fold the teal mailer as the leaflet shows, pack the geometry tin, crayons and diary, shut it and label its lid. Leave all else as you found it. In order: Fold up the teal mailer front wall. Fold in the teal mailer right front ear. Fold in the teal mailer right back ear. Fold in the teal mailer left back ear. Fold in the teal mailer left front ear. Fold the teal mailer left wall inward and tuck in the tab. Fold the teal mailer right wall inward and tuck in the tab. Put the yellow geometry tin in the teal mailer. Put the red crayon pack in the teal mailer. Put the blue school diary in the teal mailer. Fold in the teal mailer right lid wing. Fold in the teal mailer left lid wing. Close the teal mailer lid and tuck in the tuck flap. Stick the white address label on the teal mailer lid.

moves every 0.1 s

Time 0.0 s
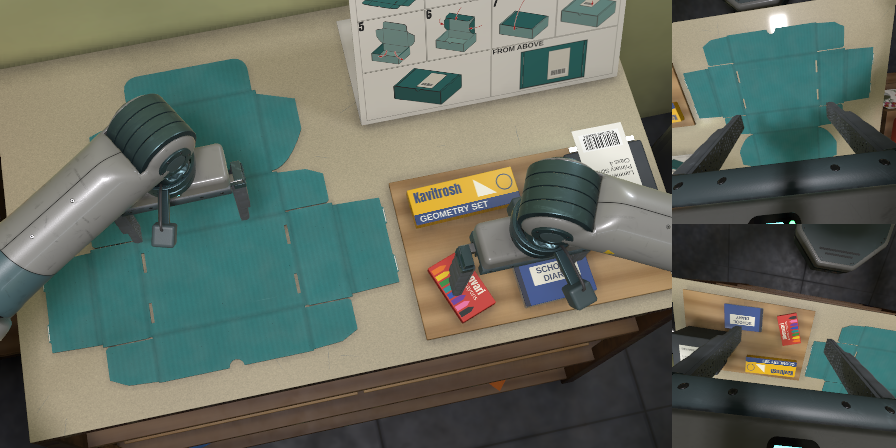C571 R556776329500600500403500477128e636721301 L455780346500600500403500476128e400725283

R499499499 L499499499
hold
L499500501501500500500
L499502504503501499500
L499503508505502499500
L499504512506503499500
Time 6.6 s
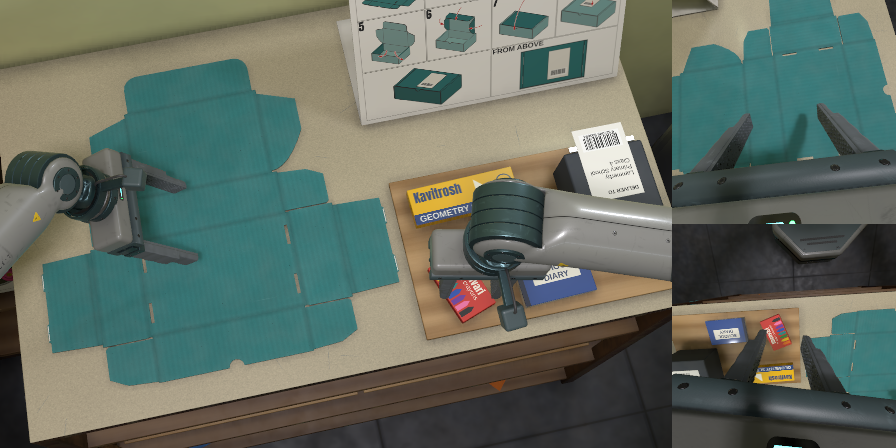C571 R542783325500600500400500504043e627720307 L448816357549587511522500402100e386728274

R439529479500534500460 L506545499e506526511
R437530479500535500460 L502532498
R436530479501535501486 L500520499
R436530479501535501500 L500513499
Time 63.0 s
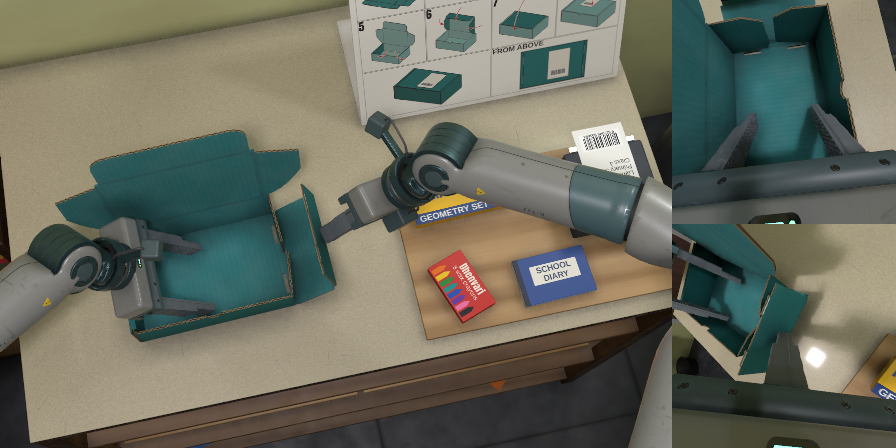C571 R499813354446584491571551548000e608738321 L453827340550585514527500404083e372749263

R494500497501500501540
R489500496503500502540
R485500495504500502539
R480500494505499502500
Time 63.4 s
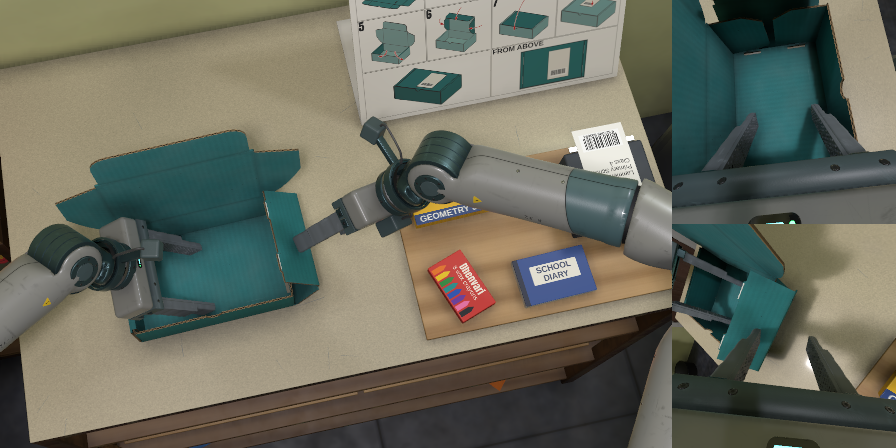C571 R495813353444583494570551550072e608738321 L453827340550585514527500404083e372749263

R475499493505498501500
R472500493507497499500
R471501494510498496500
R472502497515497493500
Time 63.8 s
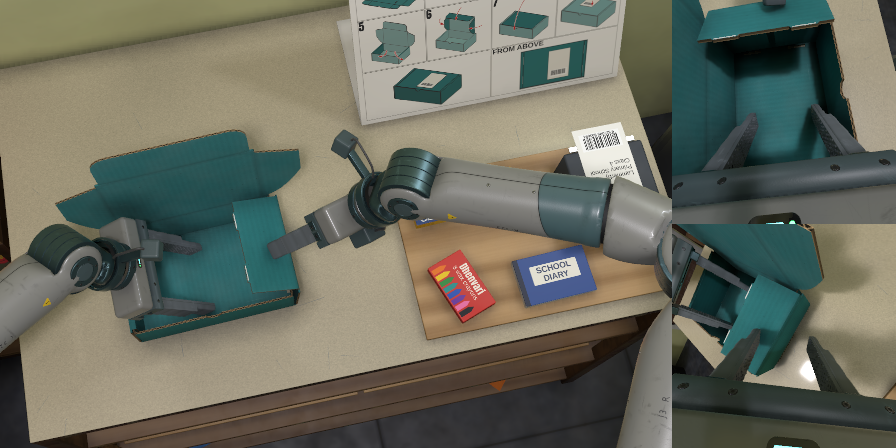C571 R486812351445583501570545556073e602735323 L453827340550585514527500404083e372749263

R474504500520495489500e455463505
R478507503525492485500
R480509506528489482500
R486512508528487479500
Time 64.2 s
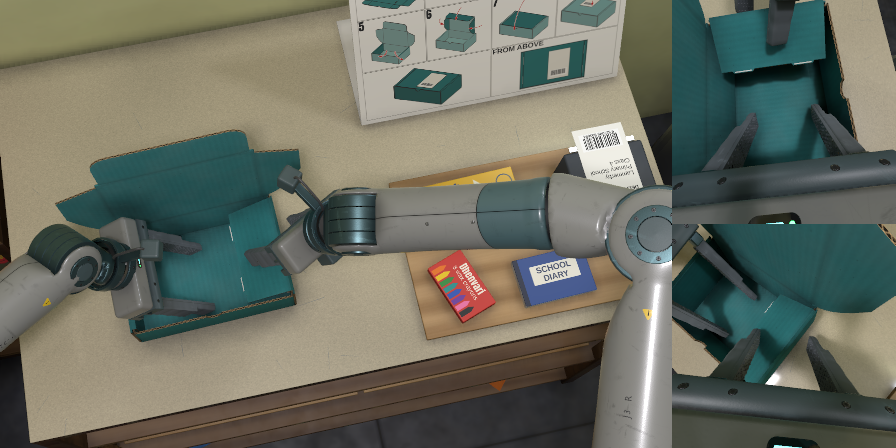C571 R479814351456588519569520570073e585722324 L453827340550585514527500404083e372749263

R492513508527487477500
R497513508523488476500
R501513507520490477500
R503513506516492479500
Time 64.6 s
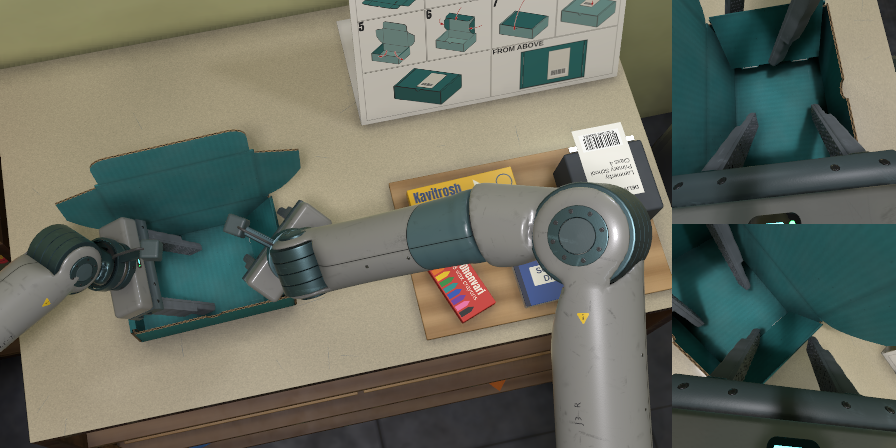C571 R477818354476589540557480579073e566715322 L453827340550585514527500404083e372749263

R504513504514495482500e463506499
R503509502509497488500e477509501
Re490509502
hold
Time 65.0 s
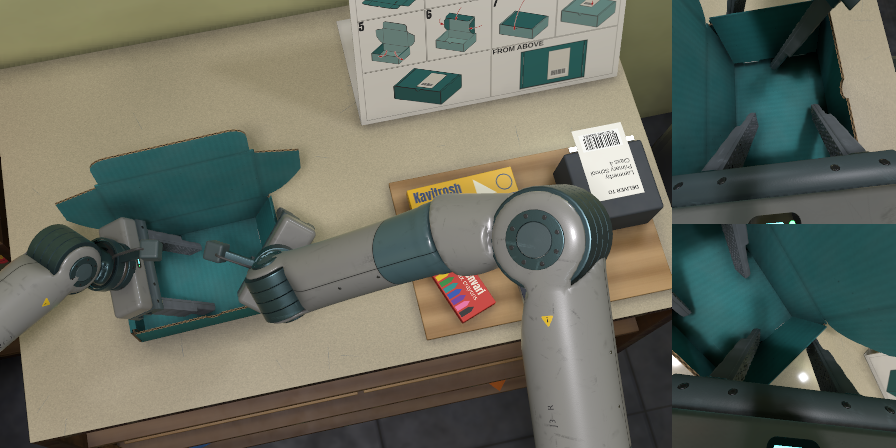C571 R478822355488586550548461578073e556716322 L453827340551585514527500404083e372749263

hold
hold
R503498501504500497500
R505496501508500495500 L496516497
R508491501513497495500e491496497 L495516497
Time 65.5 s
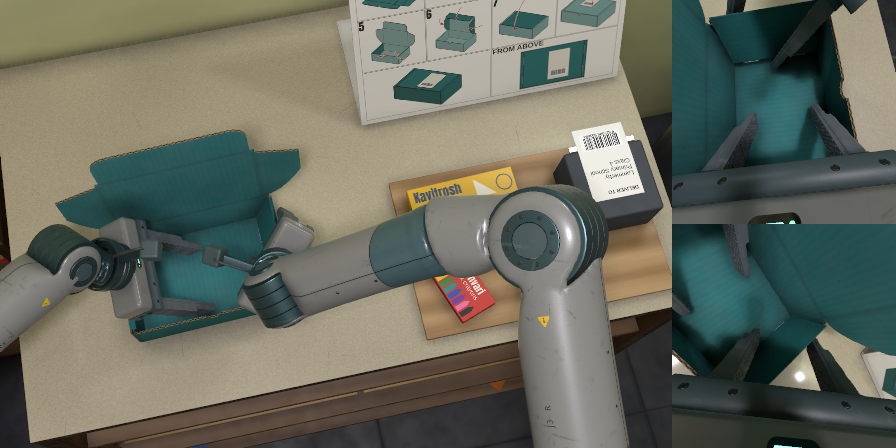C571 R478821355490584553547457577073e554716322 L453827340551585514527500404083e372749263

R511485502517493494500e502503501 L494516497
R511482502520488491500 L493516496
R509482502521483486500 L491516496
R505489503517479476500e482497496 L490516496
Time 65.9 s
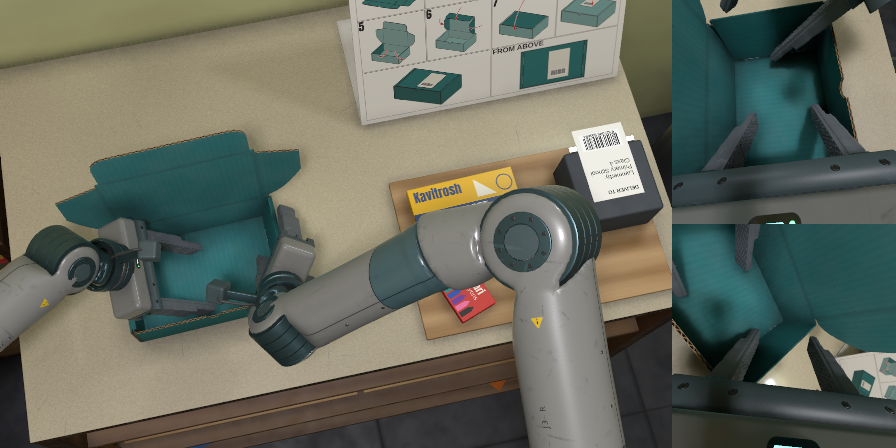C571 R480817355488571569534438570074e553716322 L453827340552585514527500404083e372749262

R504493504511479468500e480499496
R506500505501485471500e491505500
R509506505492492479500e499503501 L491516496
R509509504488498487500e502503501 L493516496
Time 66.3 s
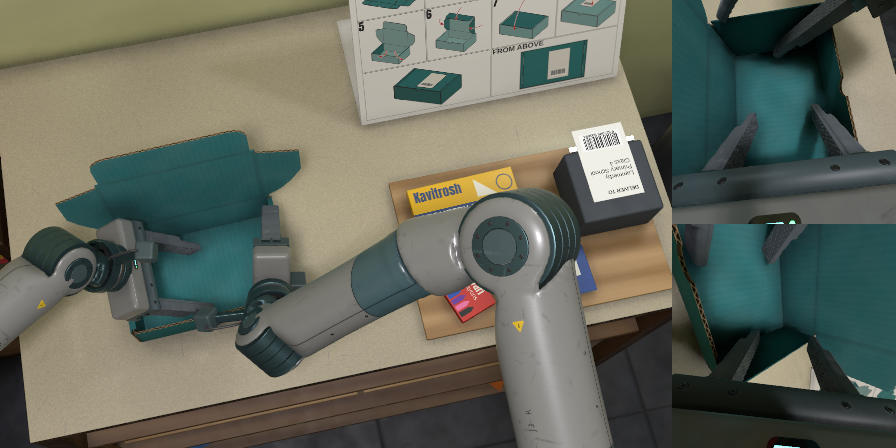C571 R478817355492570571502428570074e549717321 L452827340552584515527500404083e371749262

R507512503489500490500 L495516497
R506517501490501492500 L496516497
R505522502491500493500 L498516497
R505526502 L499516498
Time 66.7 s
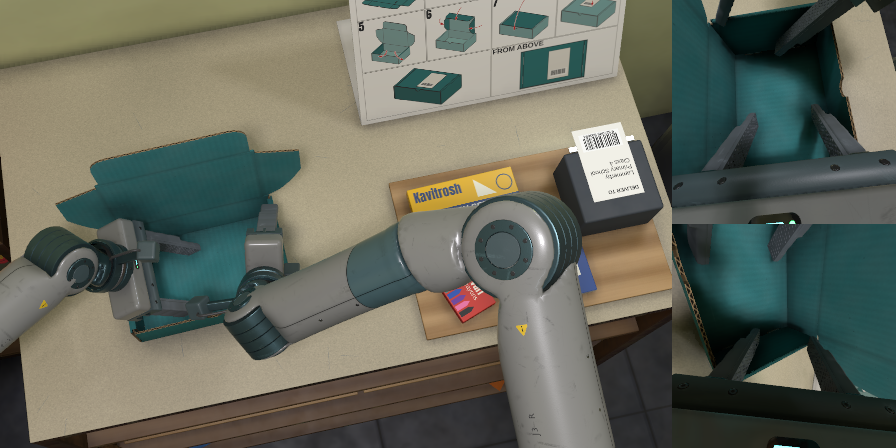C571 R478817355497576565498435576074e548717321 L452827340551584515527500404083e372749263

R506527502
R506527502
R506527502
R506526502491500497500
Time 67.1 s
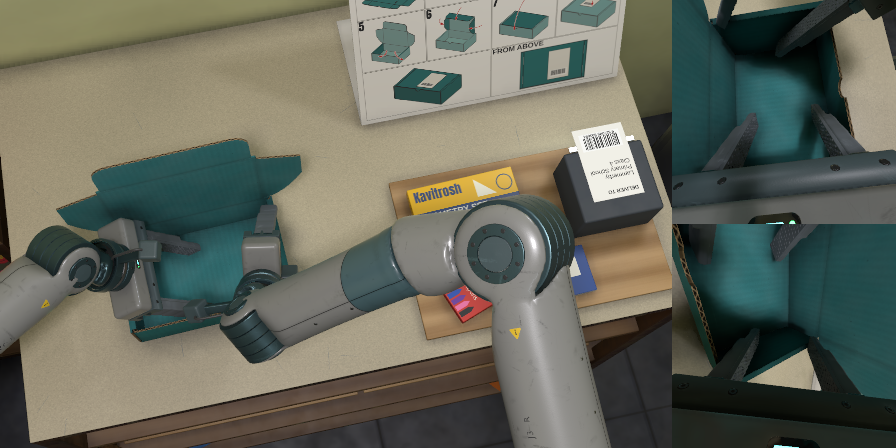C571 R478818355499575566496434575075e547718321 L452827340550585515528500404083e373749263

R506526502490500497506
hold
R506526502490499498500
hold
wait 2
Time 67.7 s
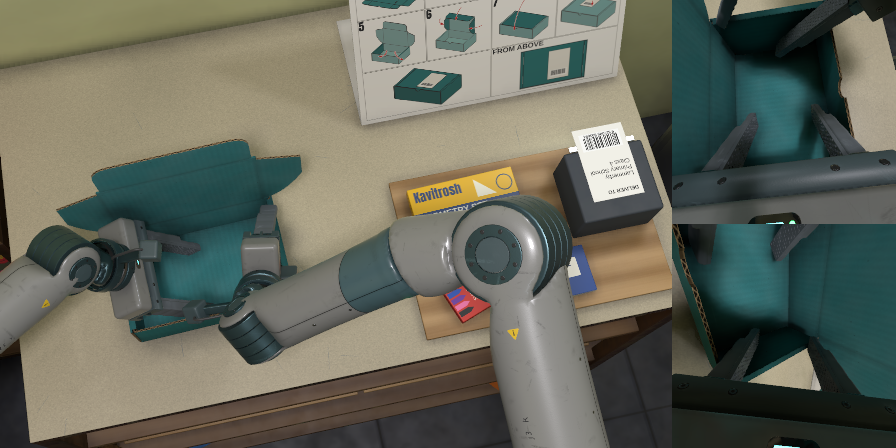C571 R478818355499575567496434575076e546718321 L452827340550585515528500404083e373749263

R502510501490501498510
R498494499489502498504
R494485499486500499500e508485497
R490475497485496500500 L499513498
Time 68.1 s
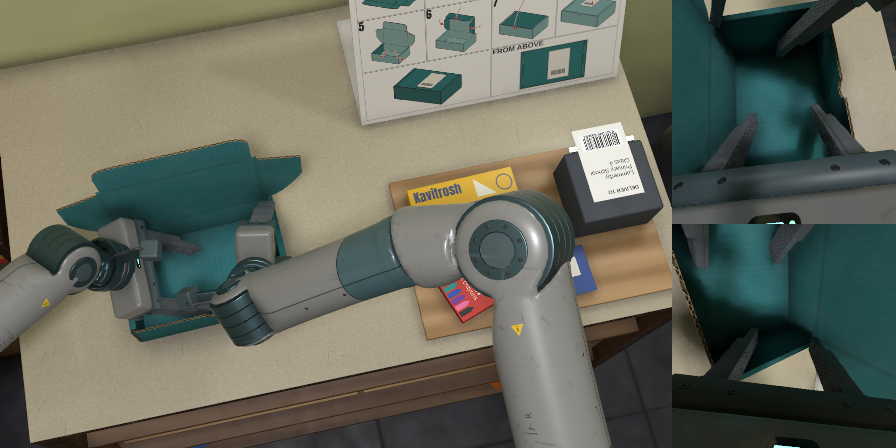C571 R477816355501581559496441581080e547716320 L452827340550585514528500404083e372749263

R489472488481491500500 L499501498
R491472481476488499500 L499486498
R502470479471486498500 L495470496499501504500
R519469480468486497500 L492454495499501505500e500467497
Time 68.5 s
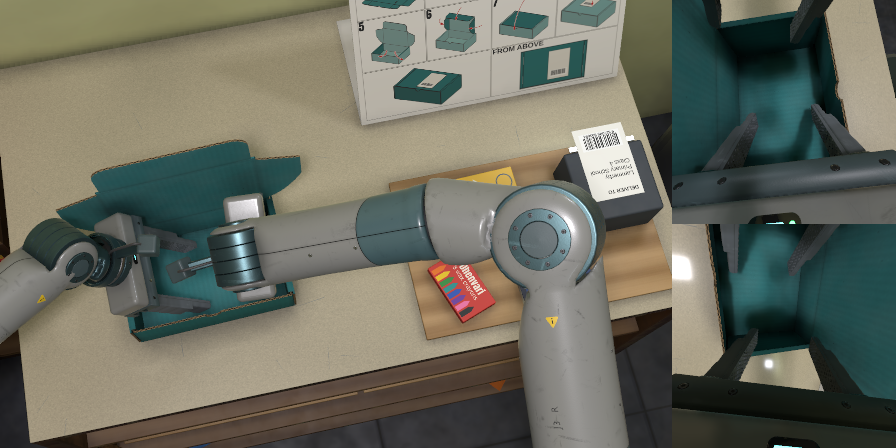C571 R475806349497594533483467593080e555711320 L451822340548587513527500404083e372746262

R543477490472489498500 L488446493499502506500
R563489504478494498500 L484445492499502507500
R576499515484498498500 L473454489498501506500
R579503519488499497500 L461466487498501506500
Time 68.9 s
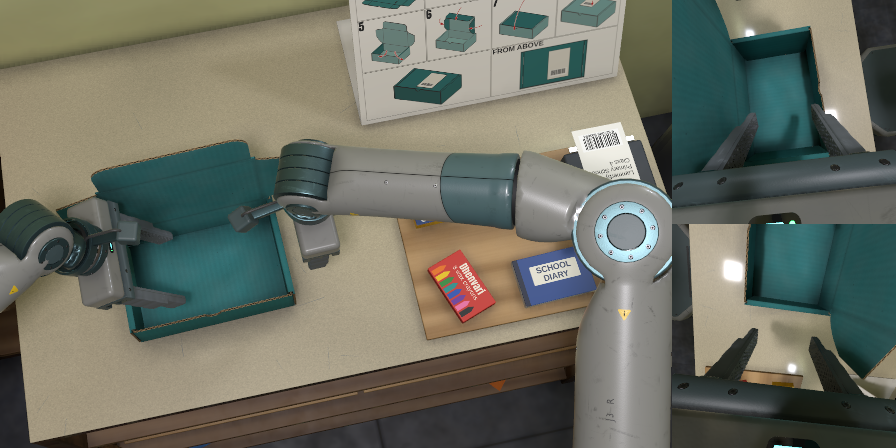C571 R493801350497600509475491596080e575715322 L445805337542590512526501403083e370733259

R578504523492500497500e554513498 L451481484498501505500
R576504526495500498500e550511495 L445491482499500504500
R575505530e548511493 L443497481499500503500
R574506531499500499500e545513492 L443499480499500503500
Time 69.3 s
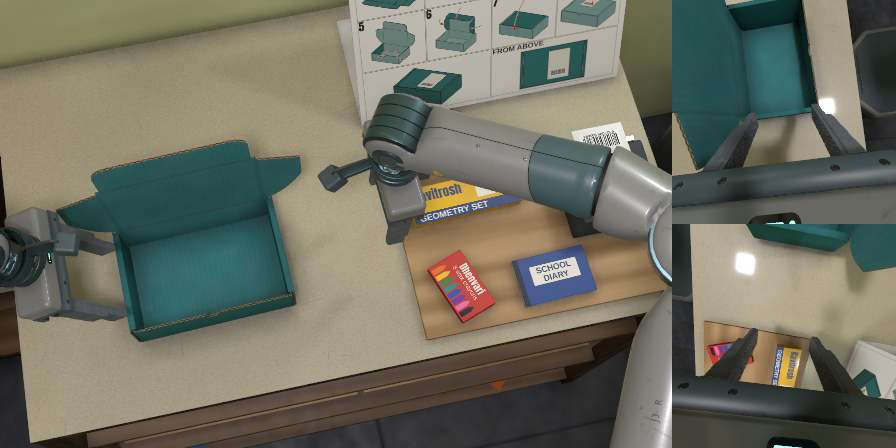C571 R520803360499600501474499597080e595718321 L427801332538592510525500403083e363732248

R572506532e540514492 L444499481499500504500
R568506530e535514492 L445499482499500504500
R557505525e527512493 L451499484
R544504519e518509495 L460500487499500503500
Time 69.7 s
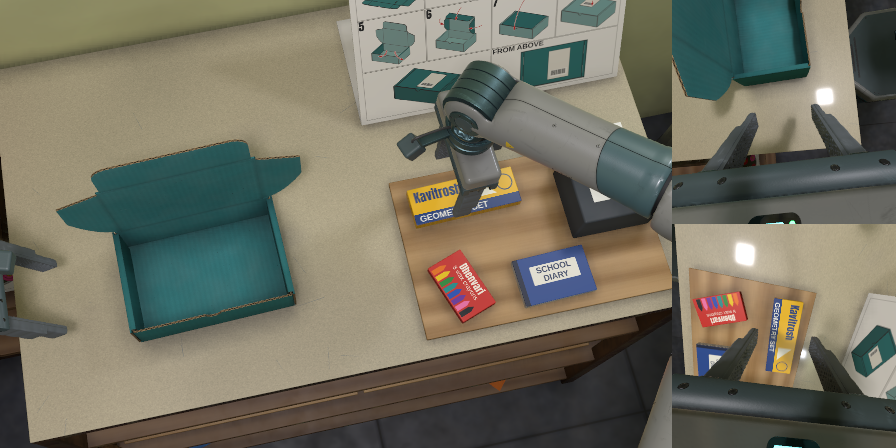C571 R545805372500600500474500597080e609723317 L406800325535593510525501403083e357733238

R527502511 L475500491
hold
hold
hold
hold
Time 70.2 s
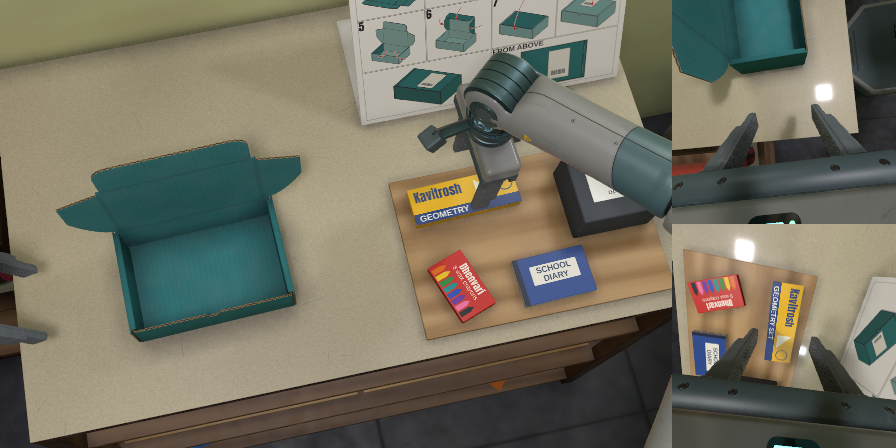C571 R550806374500600500475500597080e612724316 L401800323533594509525500403083e356733235

hold
hold
L501499499
R501499498 L502498498
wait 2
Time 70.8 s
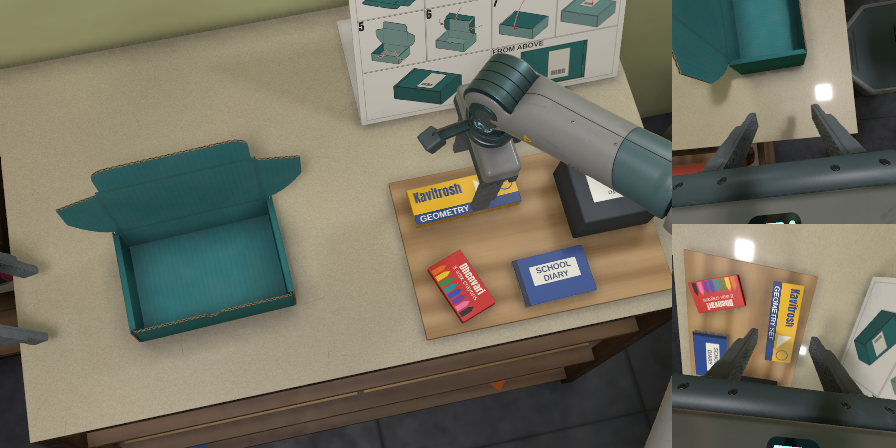C571 R550805374500600501475500597080e612724316 L401800323533594509525500403083e356733235

hold
hold
R500513499
R500528498
R501542497
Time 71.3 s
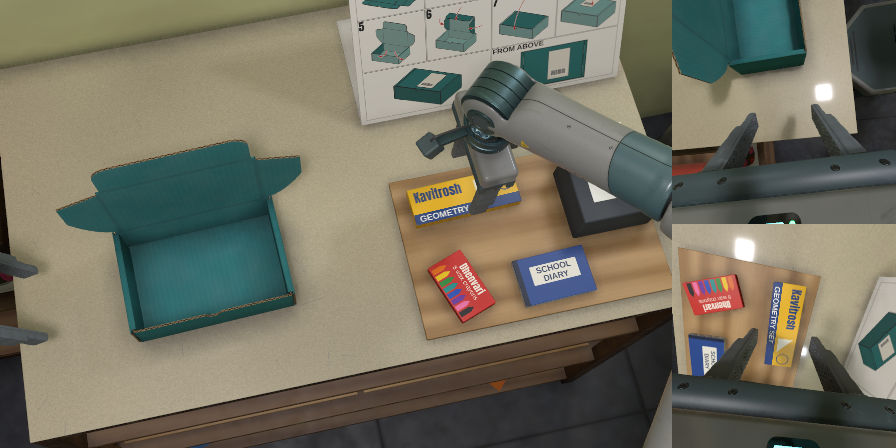C571 R550809373500600500475500597080e612726317 L401800323533594509525500403083e356733235

R501545498
R501541498
R501533498e496517505
R500520499e495510504
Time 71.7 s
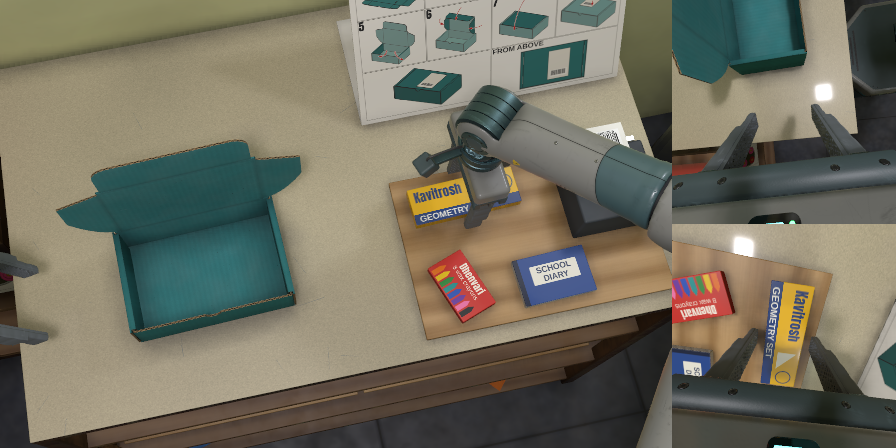C571 R550825373500600500475500597080e612733319 L401800323533594509525500403083e356733235

Re495504503
hold
hold
hold
R501499499500500500466
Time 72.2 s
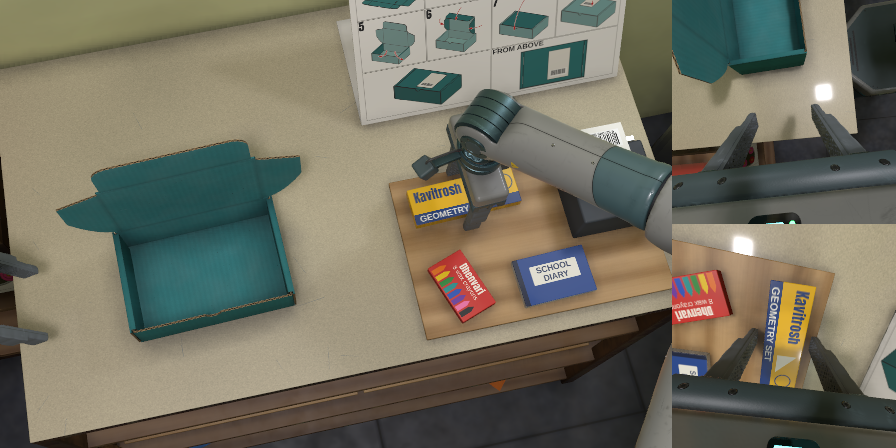C571 R550827373500600500475500597080e611734319 L401800323533594509525500403083e356733235

hold
hold
hold
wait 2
R500493499
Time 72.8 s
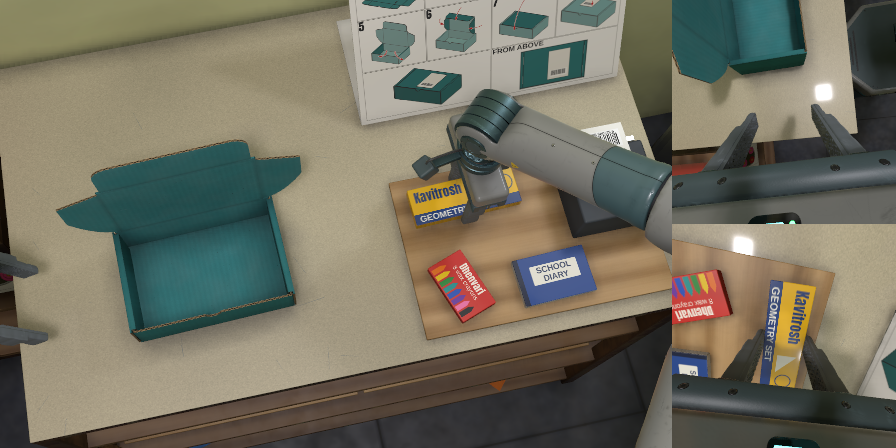C571 R550827373500600500475500597057e611734319 L401800323533594509525500403083e356733235

R500480499
R499463498
R496447497
R484445490
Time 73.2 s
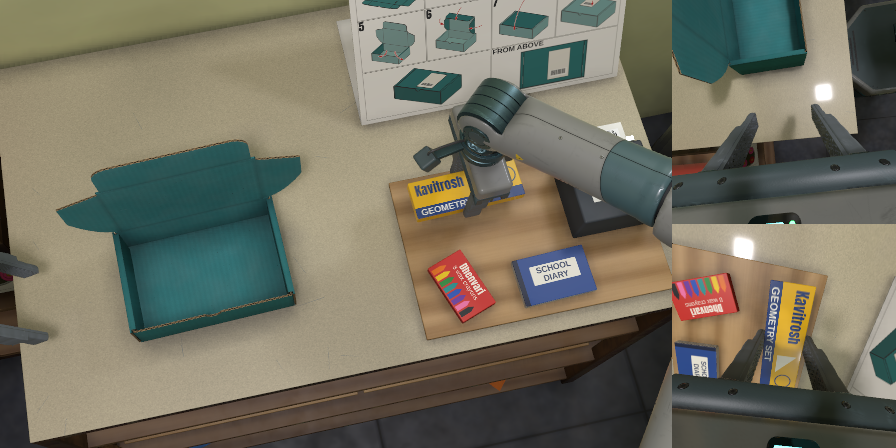C571 R550816373500600501475500597057e612729317 L401800323533594509525500403083e356733235

R464455481e480475502
R445470472e468478507
R435482467e460483510
R431489466e454488512
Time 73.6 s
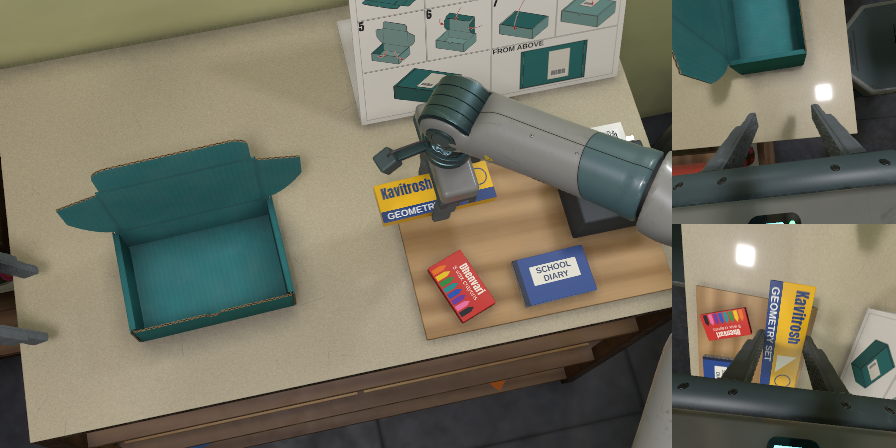C571 R534804365501600501475500597057e604720319 L401800323533594509525500403083e356733235

R429492468e450490511
R427494472500499501500e444493511
R426497475e439497510
R425499478e435499508
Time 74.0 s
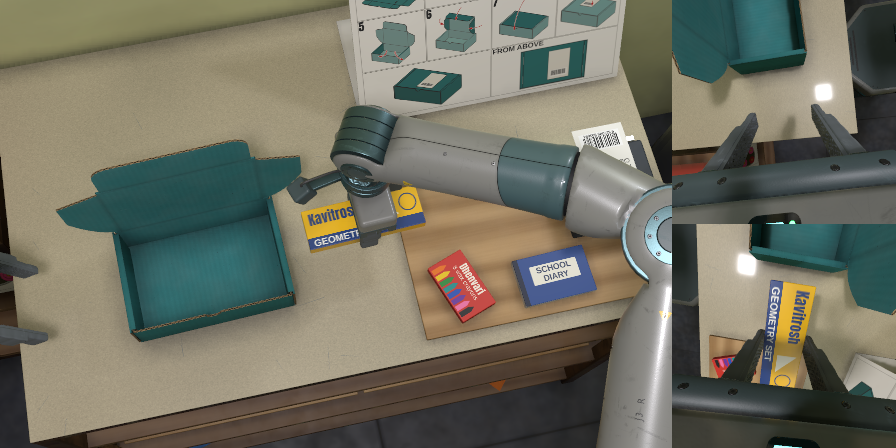C571 R508802354501600500474500597057e585717322 L401800323533594509525500403083e356733235

R425499480
R424498481500500501500
R425499481
R426500481
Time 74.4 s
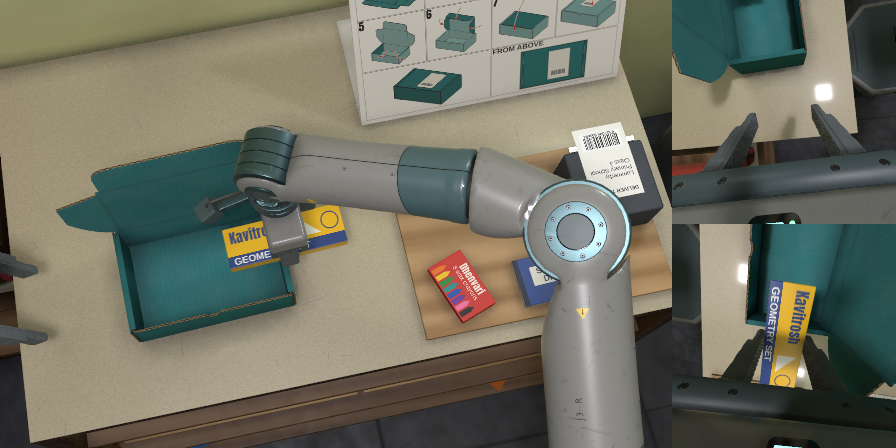C571 R481802348501600500474500597057e561717323 L401800323533594509525500403083e356733235

R428500481
R438505483
R454514487e452515492
R473524493e469516495
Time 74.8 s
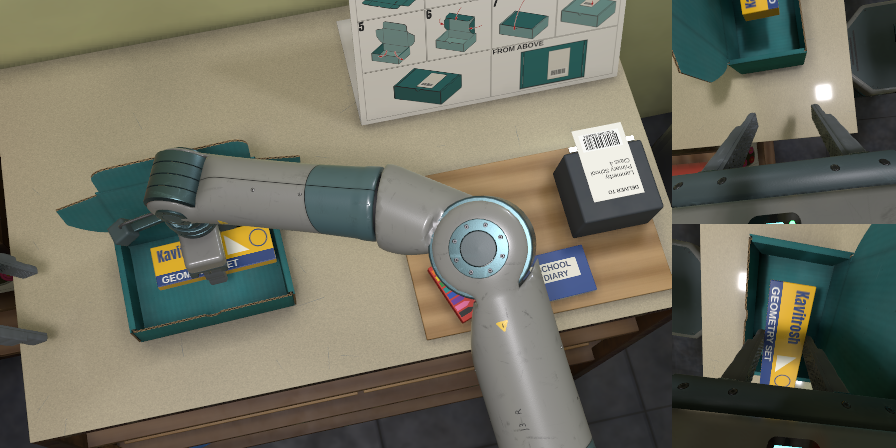C571 R460803342501600500474501597057e539721320 L401800323533594509525500403083e356733235

R488531497e483520500
R497535499e492524503
R501537500e495525504
R502536499
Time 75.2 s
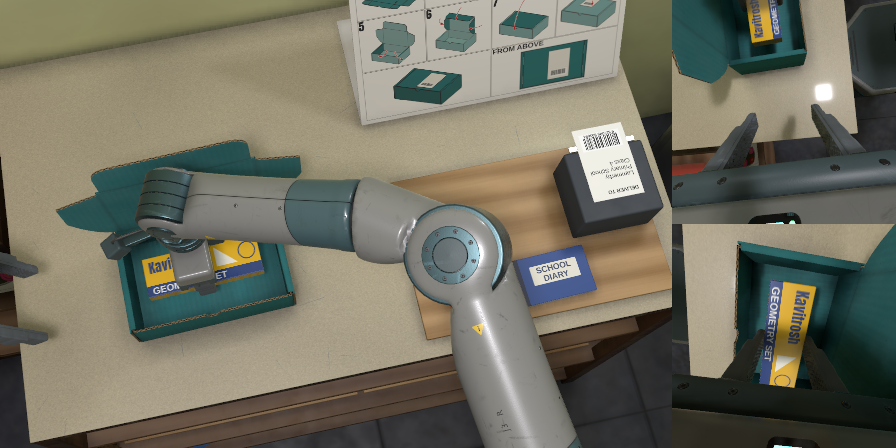C571 R455816341500600500474500597057e535728320 L401800323533594509525500403083e356733235

R501531499
R501525499
R501519499
R501513499
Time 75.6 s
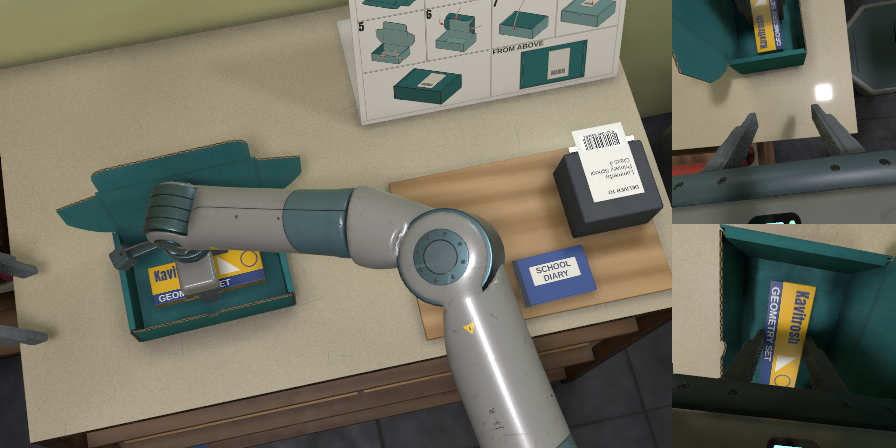C571 R455827341500600500474500597057e534734321 L401800323533594509525500403083e356733235

hold
hold
hold
hold
R501499499 L501499500
